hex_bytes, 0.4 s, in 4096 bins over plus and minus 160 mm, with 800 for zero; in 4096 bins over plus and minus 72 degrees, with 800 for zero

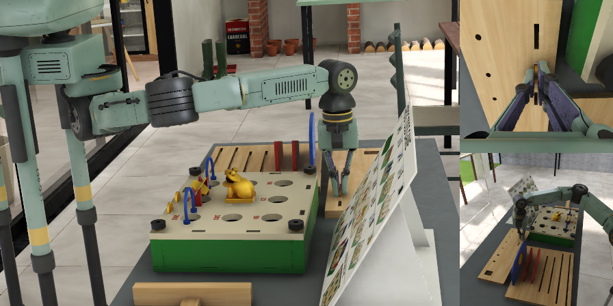R 199 574 1582, 0 100 0, -99 0 16, 4. Base. Camera 611, -2 29 96, 100 7 0

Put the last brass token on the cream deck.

8037FD612800800800FFE800800800
